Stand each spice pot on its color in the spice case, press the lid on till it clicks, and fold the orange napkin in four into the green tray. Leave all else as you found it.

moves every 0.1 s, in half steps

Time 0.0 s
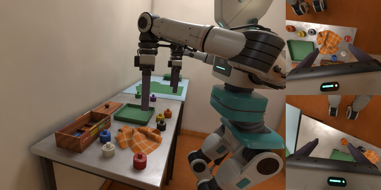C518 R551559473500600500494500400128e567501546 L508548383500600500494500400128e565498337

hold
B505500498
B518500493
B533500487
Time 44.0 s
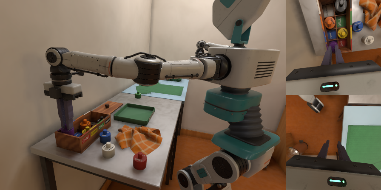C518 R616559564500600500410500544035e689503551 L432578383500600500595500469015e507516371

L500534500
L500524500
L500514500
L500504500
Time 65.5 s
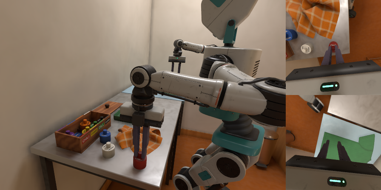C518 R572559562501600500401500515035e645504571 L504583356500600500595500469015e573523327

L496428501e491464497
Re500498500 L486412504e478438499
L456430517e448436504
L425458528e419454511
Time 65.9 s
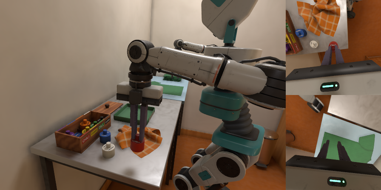C518 R572559562500600500401500515035e645504571 L500567358500600500595500469015e567512327

L406482535
L400496536
L398500536
L398500536
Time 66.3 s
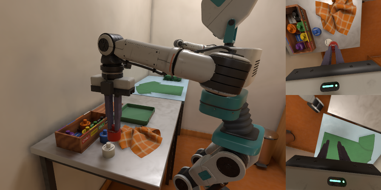C518 R572559562500600500401500515035e645504571 L478565366501600501595499469015e544510333

L398502536
L400500536
L402500534
L406500531
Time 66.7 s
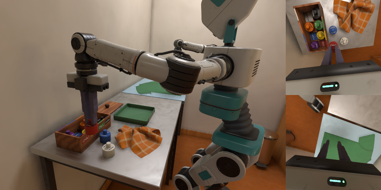C518 R572559562500600500401500515035e645503571 L457565374501600501595499469015e524513345

L425500526
L448500518
L473498506
hold
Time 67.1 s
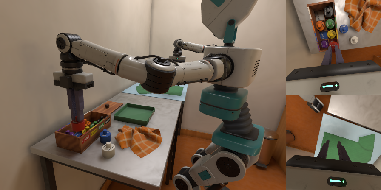C518 R572559562500600500401500515035e645503571 L445565379501600500595499469015e514516356

hold
L500500500
hold
hold
hold
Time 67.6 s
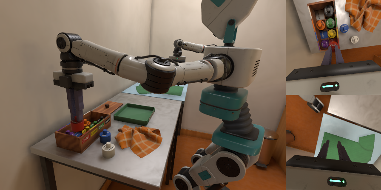C518 R572559562500600500401500515035e645504571 L445565378500600500595500469015e514516355

L500514500
L500532502
L502548500
L502556500
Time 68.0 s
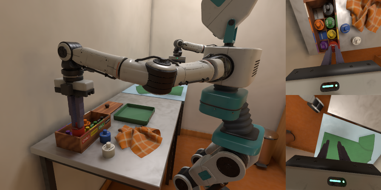C518 R572559562500600500401500515035e645504571 L445573378500600500595500469015e515517354

L500552500
L500544500
L500534500
L500526500
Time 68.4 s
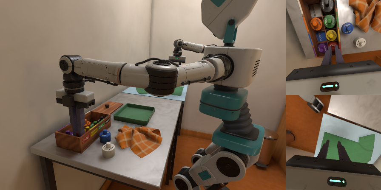C518 R572559562500600500401500515035e645504571 L445582379500600500595500469015e516518353

L500514500
L500504500
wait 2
L500500500500500500510
L500500500500500500506
hold
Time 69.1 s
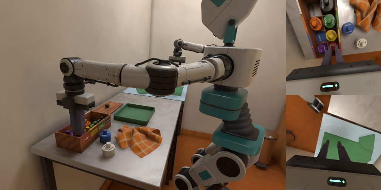C518 R572559562500600500401500515035e645504571 L445584379500600500595500469015e516518353

hold
hold
hold
L500488500
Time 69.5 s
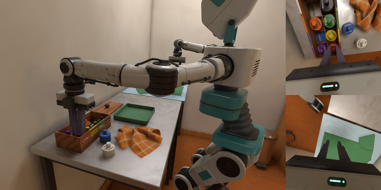C518 R572559562500600500401500515035e645504571 L445584379500600500595500469021e516518353

L500466500
L514450496500500500505
L539444488
L566454479500500500514
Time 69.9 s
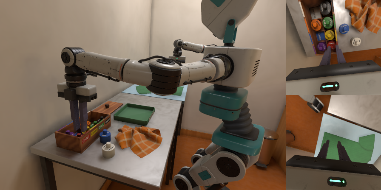C518 R571559562501600500401501515035e645504571 L449574377500600500595500469026e519516350

L589480472e569478436
L598504468500500498508e579480439
L597518471e583480446
L577528478e569486461
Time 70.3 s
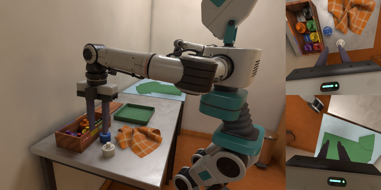C518 R572558562500600500401500515035e645504571 L469573371499600499595501469043e536511337

L544538487
L519534495
L506518499
hold
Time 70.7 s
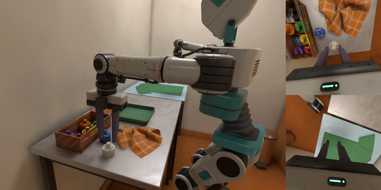C518 R572559562500600500401500515035e645504571 L475579369500600500595500469043e542510334

hold
hold
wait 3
L502512498
L503526495
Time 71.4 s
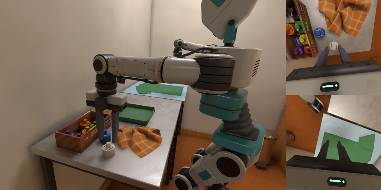C518 R572559562500600500401500515035e645504571 L475580369500600500595500469043e542510334

L501530496
L502526498
L500514500
hold
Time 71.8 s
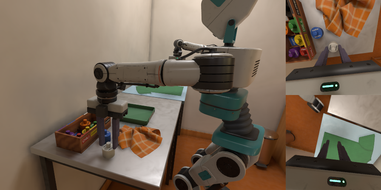C518 R572559562500600500401500515035e645504571 L475585368500600500595500469043e542509334

hold
L500500500500500500460
L500500500500500500460
L500500500500500500460
hold
L500500500500500500470
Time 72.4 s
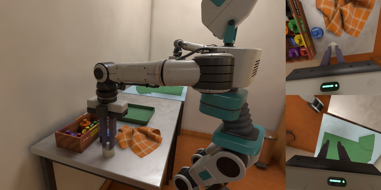C518 R572559562500600500401500515035e645504571 L475585368500600500595500469015e542509334

hold
hold
hold
L500480500
L500456502
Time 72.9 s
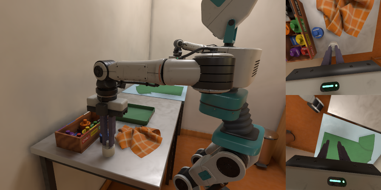C518 R571559562501600500401500515035e645504571 L475582368500600500595500469015e542509334

L499430504
L493416509
L479430534
L463454563
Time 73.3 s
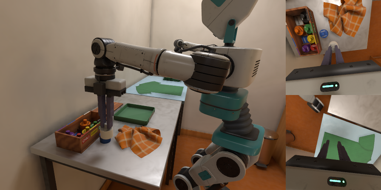C518 R572559562500600500401500515035e645504571 L472567374500600500595500469015e539509335

L452478580
L447494587
L447500589
L447502587
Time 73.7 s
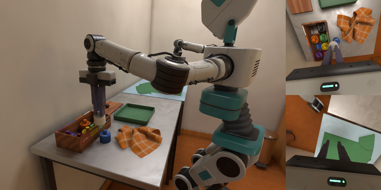C518 R572559562500600500401500515035e645504571 L461565393501600500595499469015e521514348

L447502587
L447500587
L449500585e446508579
L452500580
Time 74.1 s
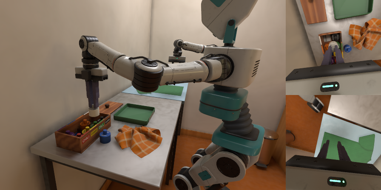C518 R572559562501600500401501515035e645504571 L449565412501600499595499469015e507519366

L461498563
L474500543
L485500521
hold
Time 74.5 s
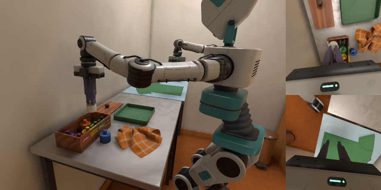C518 R572559562500600500401500515035e645504571 L444565420500600499595500469015e502519377

hold
hold
hold
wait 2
L502516502
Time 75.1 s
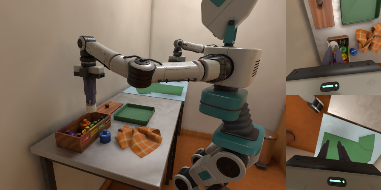C518 R572559562500600500401500515035e645504571 L444565420500600500595500469015e502519376

L502532502
L500548500
L500556500
L500554500
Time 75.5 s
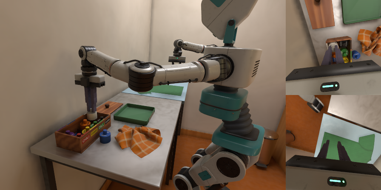C518 R572559562500600500401500515035e645504571 L445576420500600499595500469015e503522375

L500544500
L500534500
L502526500
L500514500
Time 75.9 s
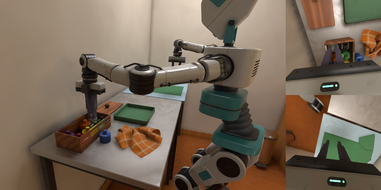C518 R572559562500600500401500515035e645504571 L445584420500600500595500469015e503524374

L500504500
hold
hold
L500502500500500500510
L500502500500500500506
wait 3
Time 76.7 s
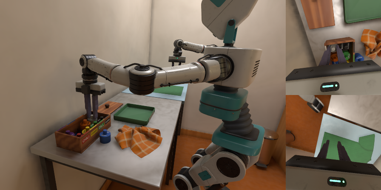C518 R572559562500600500401500515035e645504571 L445584420500600499595500469025e503524374

hold
hold
hold
hold
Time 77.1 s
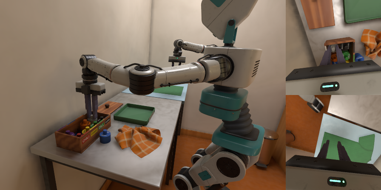C518 R572559562500600500401500515035e645504571 L445584420500600500595500469021e503524374

hold
L500488500
L500470500
L505452493500500500503
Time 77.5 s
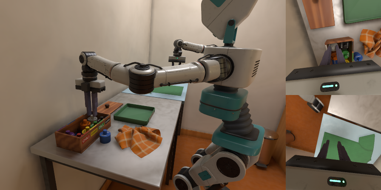C518 R572559562500600500401500515035e645504571 L445579420500600500595500469021e503523374

L517440477
L532450457500500500510
L547478436
L557498424500500498507
